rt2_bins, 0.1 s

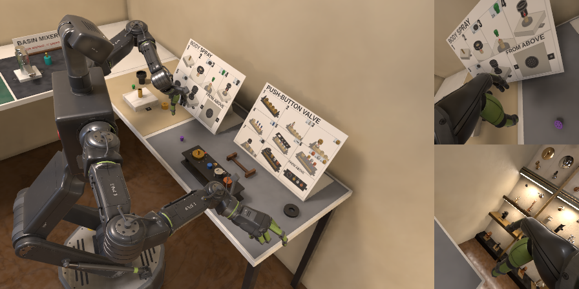R 464 -545 127, 37 -29 -88, 59 -66 47, 95, tips 15 -9 124, 24 99 126, 6 103 126, -10 40 66, -21 40 59. L 399 194 109, 1 0 -100, -73 -69 -1, 65, tips 15 -7 124, 24 -86 125, 6 -87 125, -10 -40 66, -22 -39 59. Base. Camera 37 -1032 1037, 32 68 -66, 93 -36 8

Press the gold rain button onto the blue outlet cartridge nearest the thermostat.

0 128 128 128 128 128 128 0 128 128 128 128 128 128 128 128 128 128 128 128 128 128 128 125 150 122 130 128 146 82 128 128 128 128 128 128 128 128 128 128 128 128 128 128 128 128 128 128
